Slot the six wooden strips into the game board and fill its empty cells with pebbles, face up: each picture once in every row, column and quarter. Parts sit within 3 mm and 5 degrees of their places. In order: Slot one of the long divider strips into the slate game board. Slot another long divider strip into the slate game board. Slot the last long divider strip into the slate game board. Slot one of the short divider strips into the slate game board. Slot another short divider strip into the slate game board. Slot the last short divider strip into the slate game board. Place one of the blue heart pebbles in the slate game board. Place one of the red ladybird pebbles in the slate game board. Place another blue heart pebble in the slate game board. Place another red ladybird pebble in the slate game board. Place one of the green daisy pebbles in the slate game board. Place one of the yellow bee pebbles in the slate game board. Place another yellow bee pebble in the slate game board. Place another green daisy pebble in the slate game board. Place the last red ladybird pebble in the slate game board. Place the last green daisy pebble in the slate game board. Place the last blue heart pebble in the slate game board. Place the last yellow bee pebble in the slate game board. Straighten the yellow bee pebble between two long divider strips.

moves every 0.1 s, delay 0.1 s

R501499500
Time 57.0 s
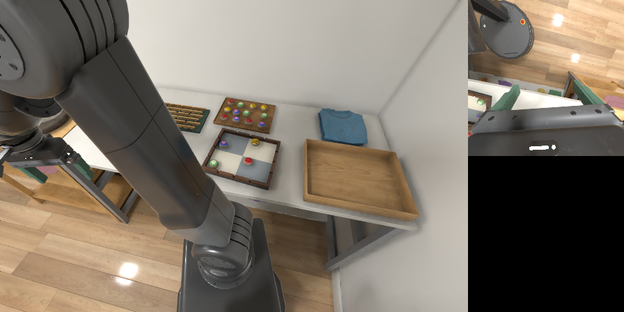C550 R390616326500600500400500491110e465512295

B504503500
B515510500
B528518500
B534523500
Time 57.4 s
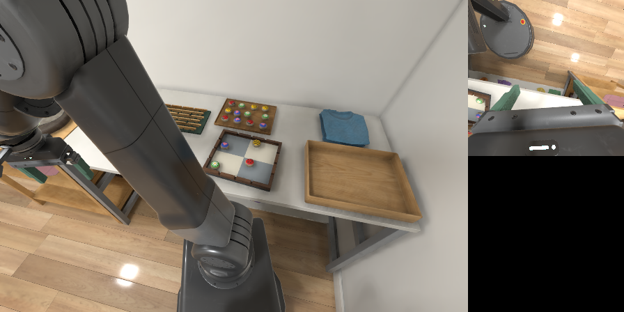C550 R390615326500600501400500490110e465512295

B531521500
R501500499 B520514500
hold
hold
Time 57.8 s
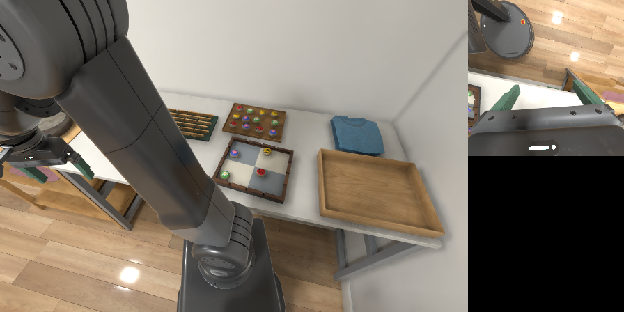C550 R391616326500600500400500491110e466512294

hold
hold
hold
hold
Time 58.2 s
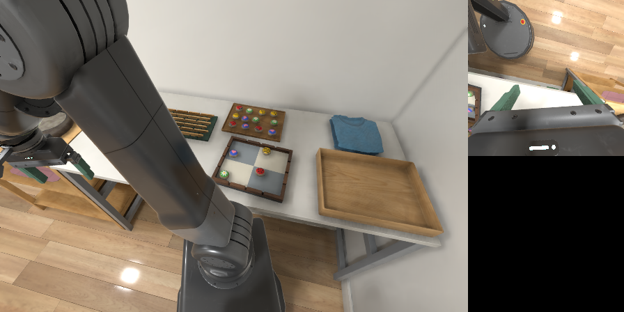C550 R390616326500600500400500491110e465512295

hold
R506503512500496500460
R512508525500492500460
R517512538500488500460
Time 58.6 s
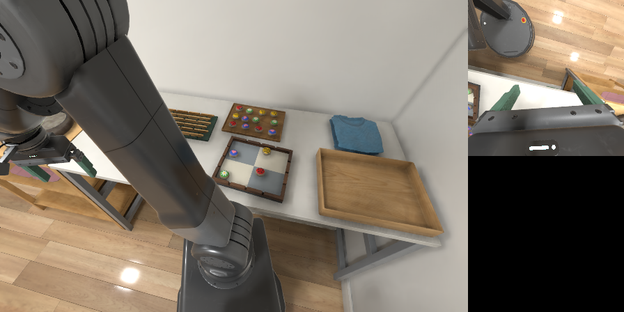C550 R392617331500600500401500485110e465512297

R520514544500486500500
R521515547500485500500
R521515548500484500460
R522515548501484500460
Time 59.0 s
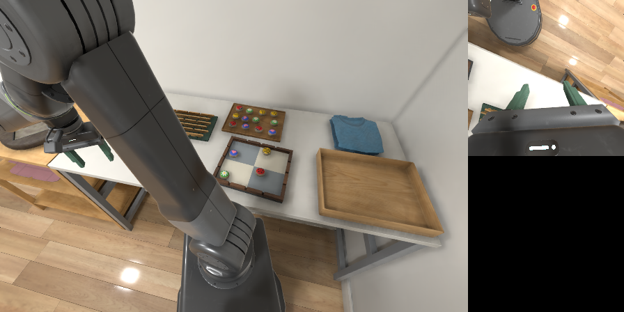C550 R399623348500600499406500466059e463513302

R522515548501484500471
R522515547501484500500
R521515548501485500500
R521515548501485500500
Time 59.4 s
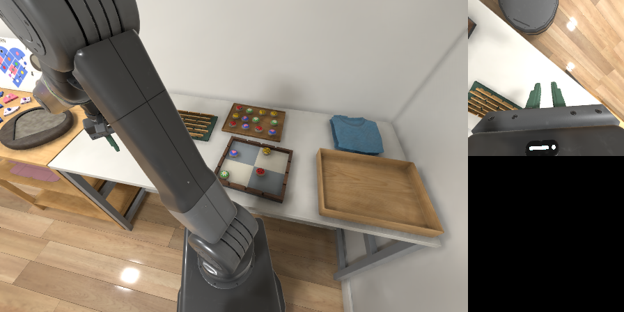C550 R409631371500600500418500443020e459517316

R521514547500484500500
R522515547500484500500
R522515547501485500500
R522515547501485500500
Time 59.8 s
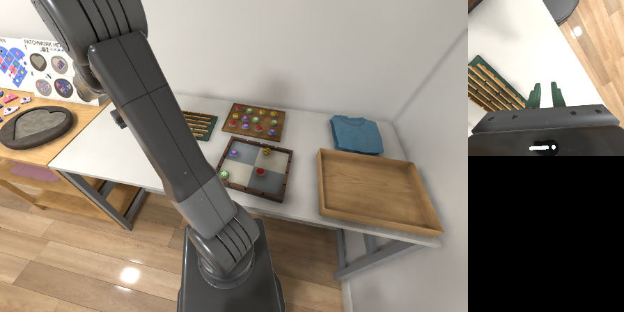C550 R418637391500600499433499425020e457523329

R521514546501484500500
R521515546501484500500
R521515546501484500500
R521517546500485500500
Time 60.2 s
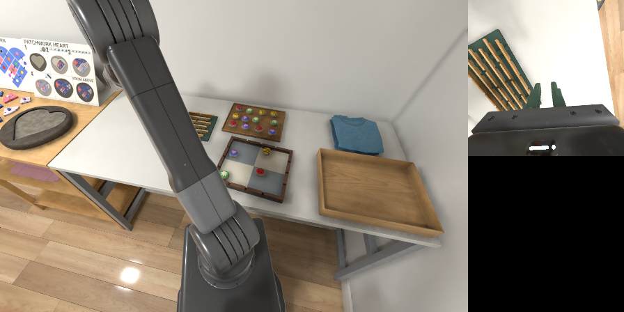C550 R427644411500600499453500412020e457530343

R521519545500485500500
R520523543501484500500
R518526539501485500500
R513526528501490500500
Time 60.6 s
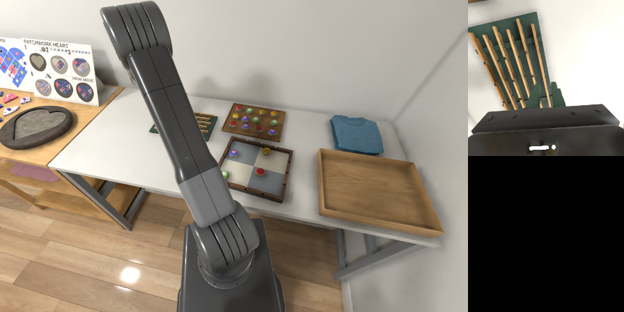C550 R435654430500600499474499403020e457542358

R508524516501495500500
R504515505
R502507501
hold
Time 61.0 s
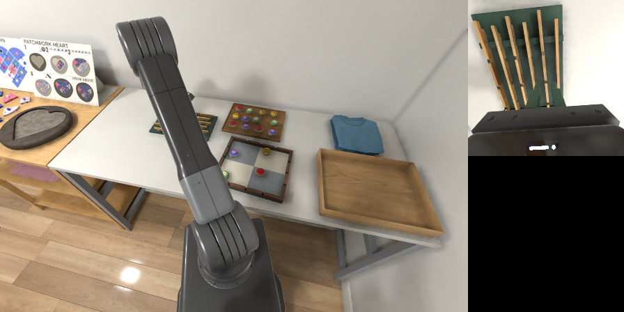C550 R437661434500600500478500402020e457547363

hold
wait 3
R501498498
hold
hold
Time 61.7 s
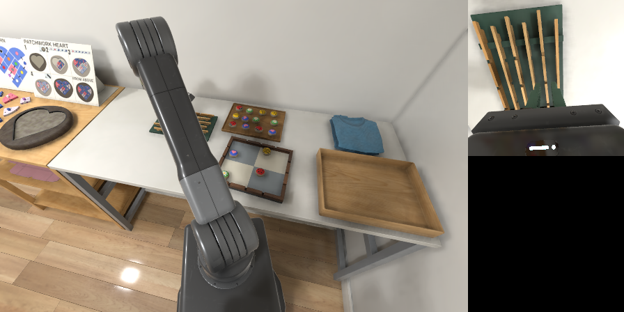C550 R437661434500600500478500402020e457547363

hold
R500508500
R499516501500500501500
R499518501
R501515500
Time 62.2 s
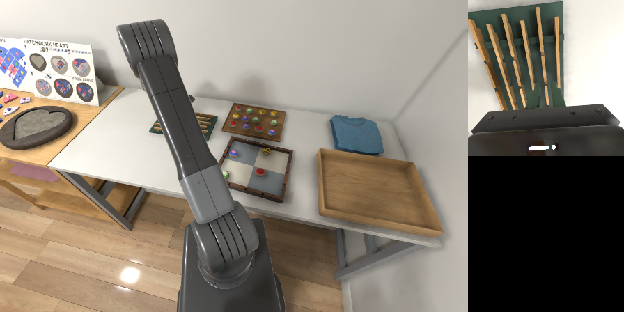C550 R437666435500600500478500402020e456550365

R501510499
R501507499
hold
hold
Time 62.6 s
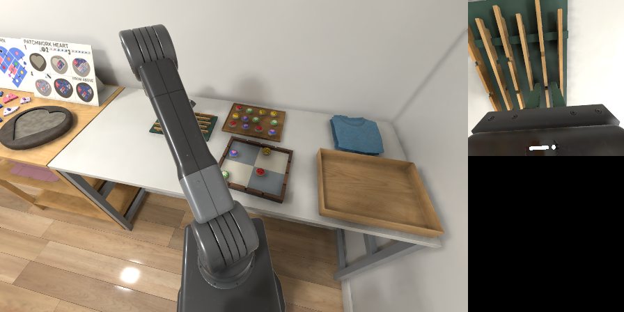C550 R437670435500600500478500402020e455552366

R501499499500500500480
hold
hold
hold
hold
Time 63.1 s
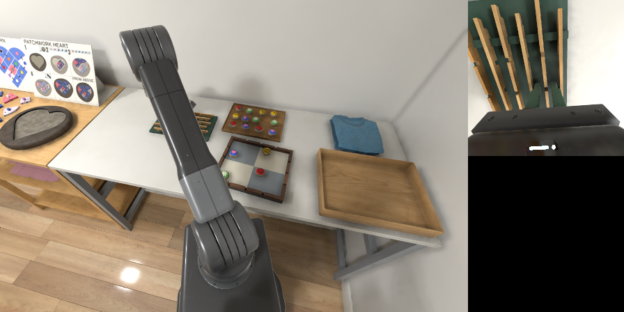C550 R437670435500600500478500402008e455552366

hold
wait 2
R501491499
R502482498
R510473491
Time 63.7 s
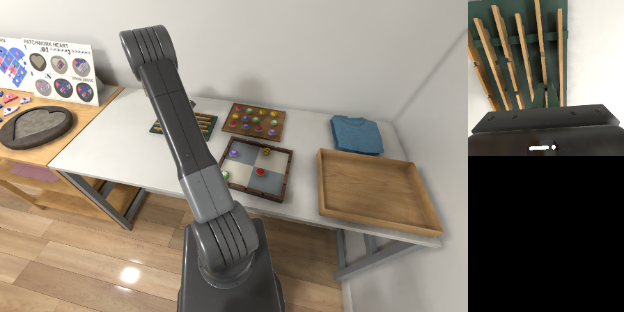C550 R437669435500600500478500402005e455551365

R520470482
R532476472500501500500
R539487466500502500500
R542495463
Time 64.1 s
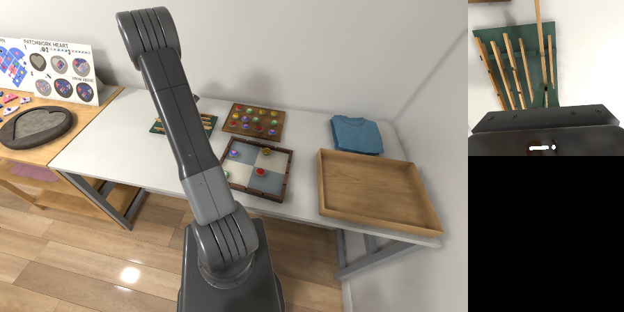C550 R447658426500600500477500403005e464537356

R543498462499502500500
R543499461
R543499462500502499500
R542499462500502499500
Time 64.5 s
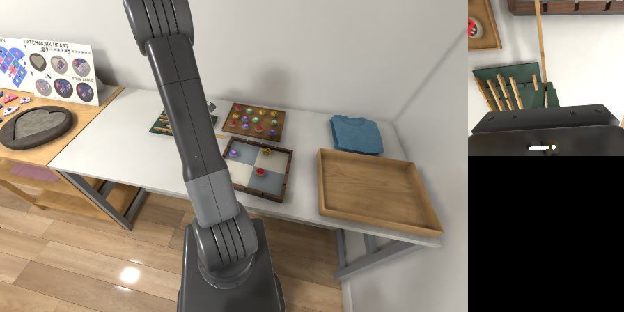C550 R464657410499600500475500403005e473528348

R542499462
R543499462500502500500
R543499463
R542499463500502499500
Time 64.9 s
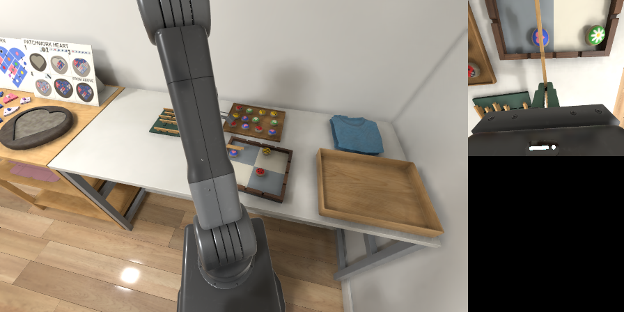C550 R483657394499600500472500404005e482521341

R542500462
R542500462500501500500
R542500462500502500500
R542502462
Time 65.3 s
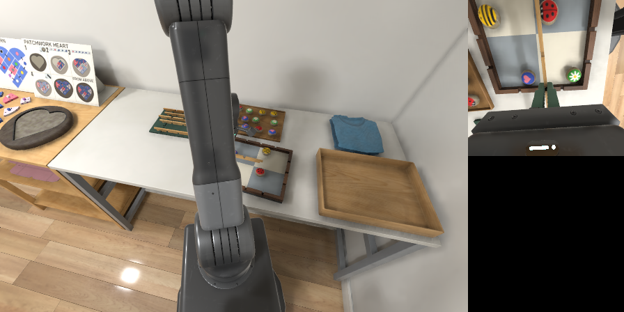C550 R500657378499600500470500405005e491517334

R540504464499502499500
R532509471
R523513480
R512511489
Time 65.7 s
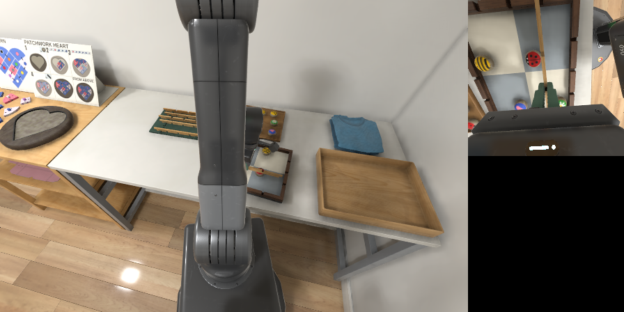C550 R515660365499600500468499405005e498517334

R504506496
hold
hold
R499500500
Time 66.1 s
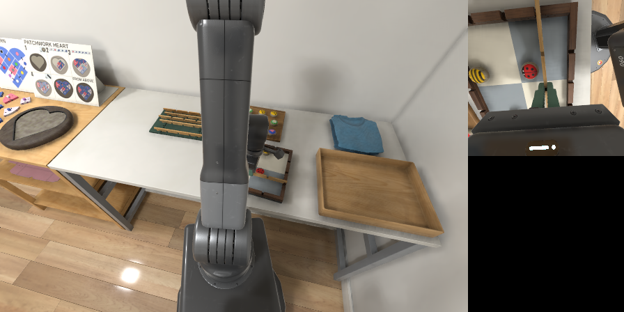C550 R518663363500600500468499405005e499518336

hold
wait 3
R499500500
hold
hold
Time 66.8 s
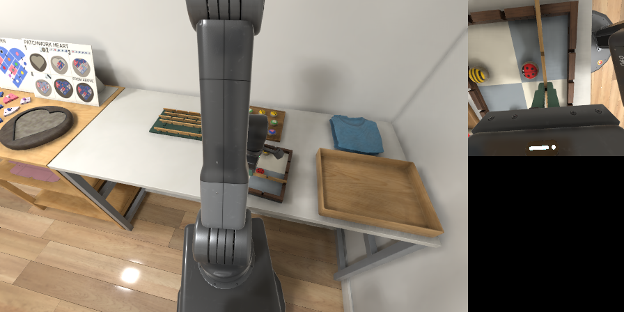C550 R517663363500600500468500405005e499518336

hold
R500506501
R500512502
R500514502
R500511500501500500500
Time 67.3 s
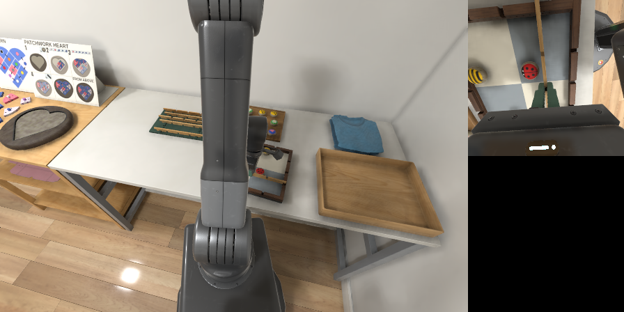C550 R517666364500600499468499405005e499520340

R500509499
R500507499
R500505500
hold
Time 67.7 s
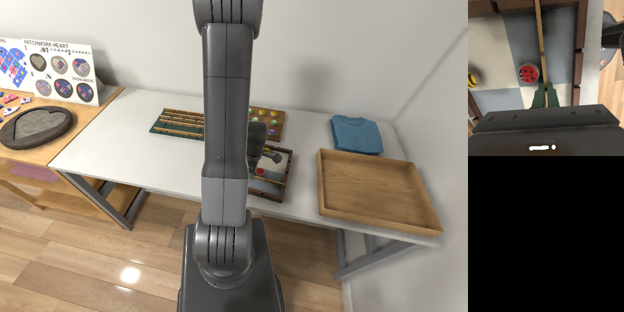C550 R517670364500600500468500405005e500523345

hold
R500500500
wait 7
R500500499500500500515
hold
hold
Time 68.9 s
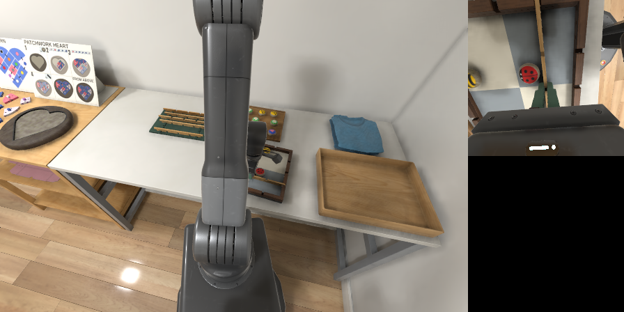C550 R517670364500600500468500405005e500523345

hold
hold
hold
R500493500
R499485501
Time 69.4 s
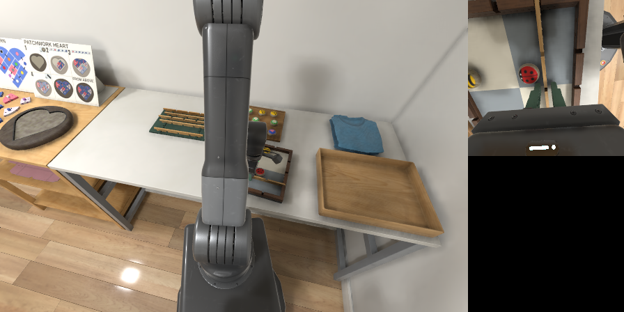C550 R517669364500600500468500405020e500522343

R493474507
R484468515500499500500
R474473526
R467483534500498500500
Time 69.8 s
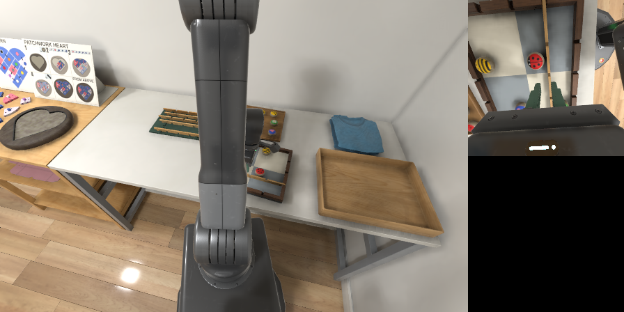C550 R511658371500600500469500405020e495516333

R464492539
R463497540
R463499540500499501500
R463500540500498501500
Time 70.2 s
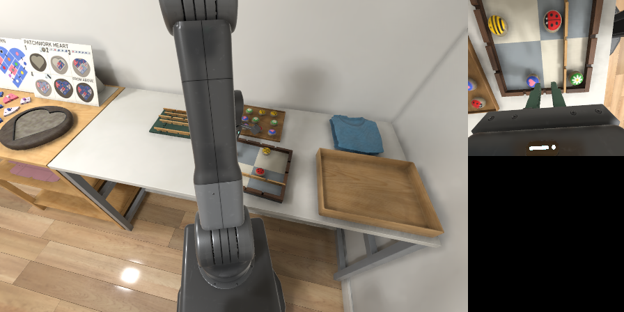C550 R496656388500600500471500404020e487519338

R463500540
R462500540500498500500
R462499539
R463499539501498501500
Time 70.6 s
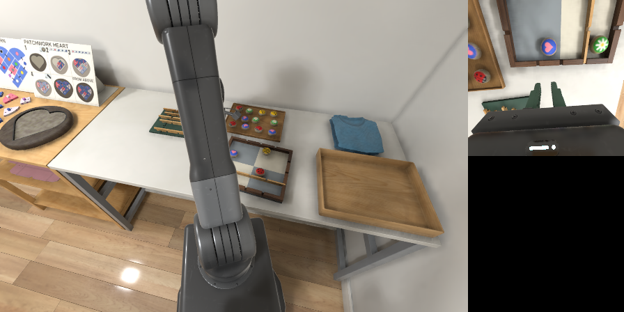C550 R480656405500600499473500404020e479525347

R464499539
R464500540500499500500
R463500540500498500500
R463500540
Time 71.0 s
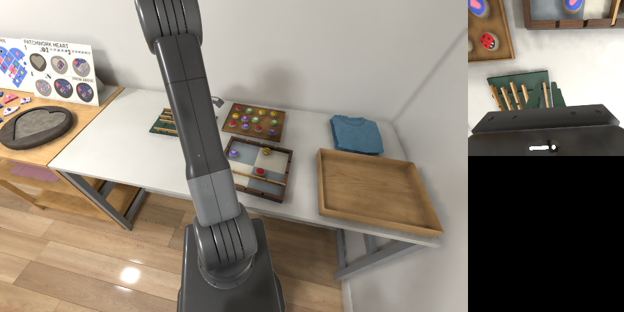C550 R464656423500600499475499403020e471534355

R463499539501499501500
R463500539501499501500
R463502539501498500500
R466505538
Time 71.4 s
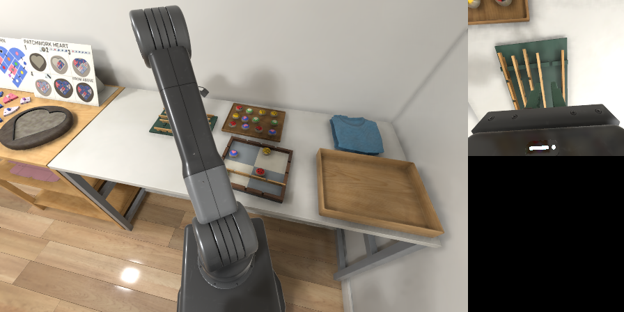C550 R450656438500600500477500403020e465542362

R473510529
R482513520
R491510509500499501500
R498505502
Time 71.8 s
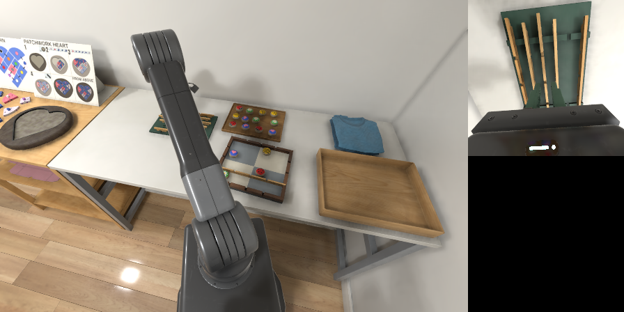C550 R439661449500600500478500402020e458555370

R501501499
hold
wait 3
R502499499
hold
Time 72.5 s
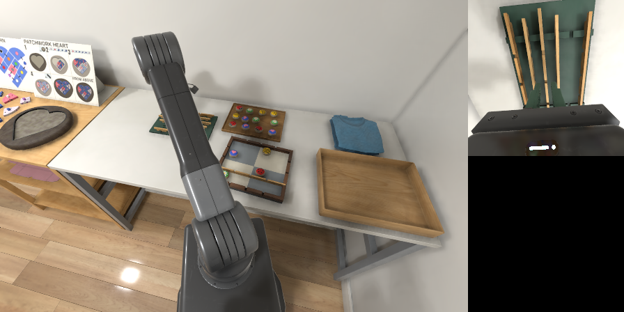C550 R439661449500600500479500402020e458556371

hold
hold
R500508499501501500500
R499516500
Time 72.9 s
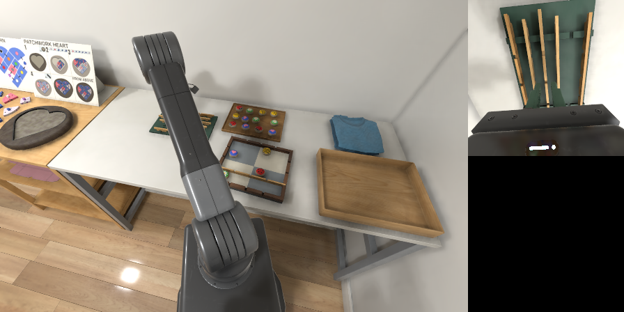C550 R439663449500600500478500402020e458557371

R500518500
R500514500
R501510499
R501506498
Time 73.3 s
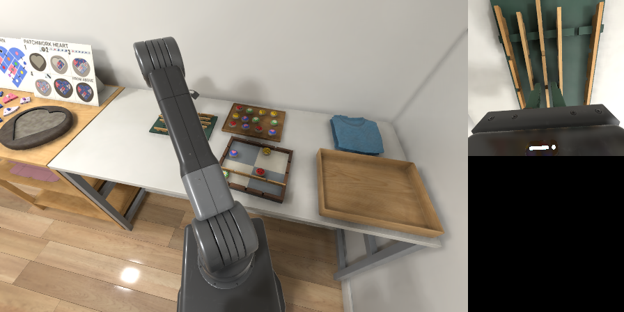C550 R439670449500600500478500402020e457560373

R501502499
hold
R500499500500500500480
hold
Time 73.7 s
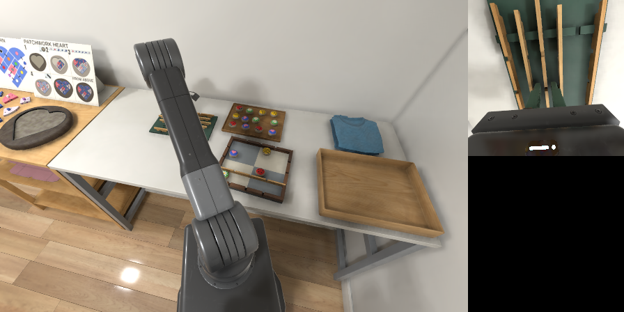C550 R439670449500600500478500402020e456561373

R501499499
hold
hold
hold
R501491499
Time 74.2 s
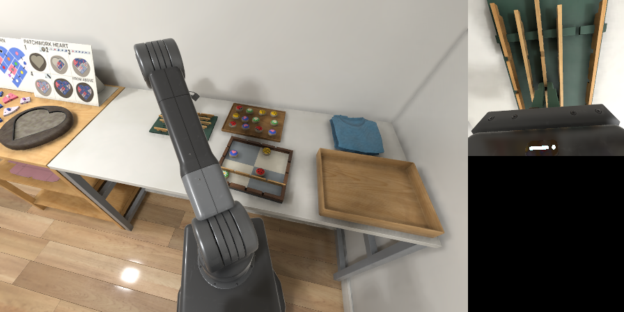C550 R439670449500600500478500402005e456561373

R502482498
R511473490
R522471481500501500500
R533477472
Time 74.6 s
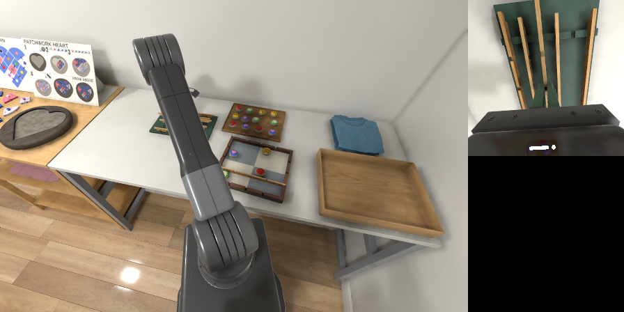C550 R441664448500600500478500402005e458556371

R540487465499502500500
R544495463
R544498462500502500500
R544499462
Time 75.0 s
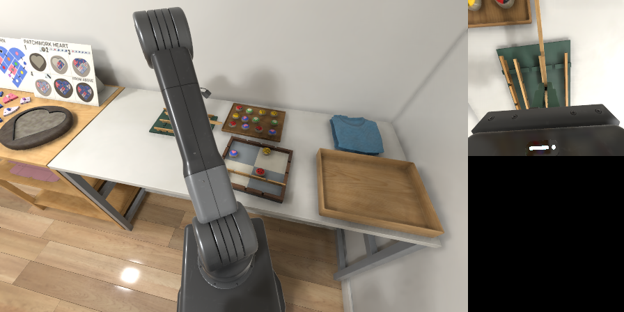C550 R456658435500600500476500403005e467542362

R544499462500501499500
R543499462499502499500
R543499462
R543499463500502500500
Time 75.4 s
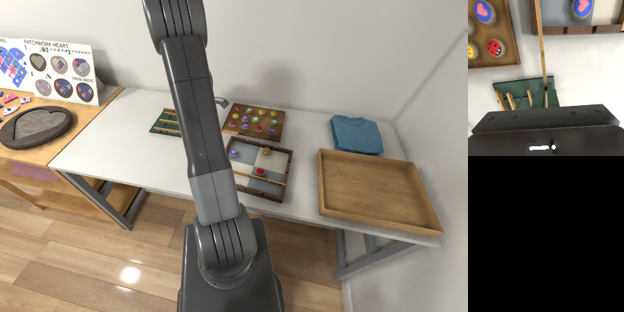C550 R477658417500600500473500404005e479530353

R543499463
R543499462500501500500
R544499462499502500500
R544500462
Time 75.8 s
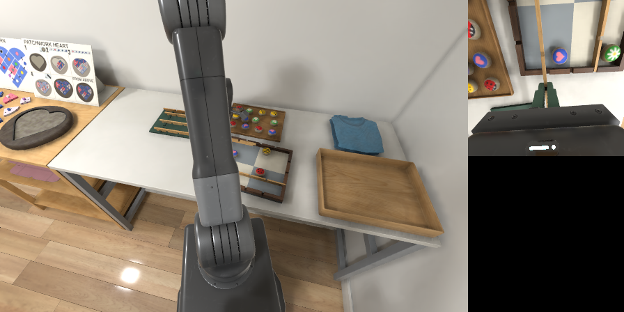C550 R495658401499600500471500404005e488524346

R543500463500502499500
R542502462
R541504463500501499500
R534509471
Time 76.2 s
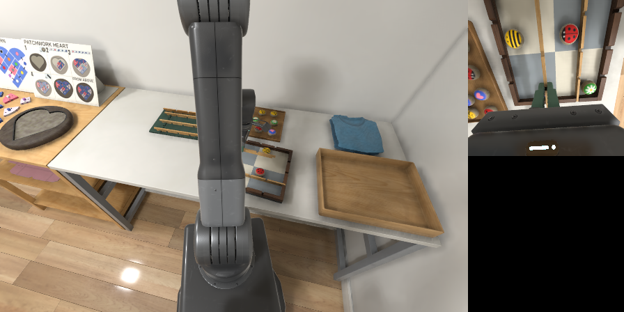C550 R514658385499600500469500405005e498520340

R524513480
R512511489
R503506496500501500500
R500502499
